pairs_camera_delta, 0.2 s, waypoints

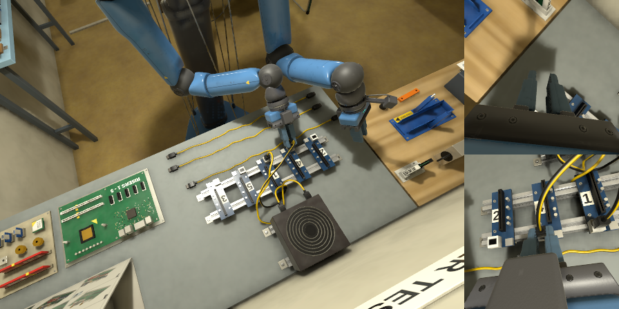R 195 -42 787, 35 87 34, -91 41 -11, 15. L 401 -61 732, 49 60 63, -56 77 -30, 20. Base. Camera 777, -7 -40 -91

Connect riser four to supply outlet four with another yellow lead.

R: position x=+0 y=-1 z=-2 grip=+15 | L: position x=+0 y=+0 z=+0 | base forward=+0 left=+0 turn_left=+0.0
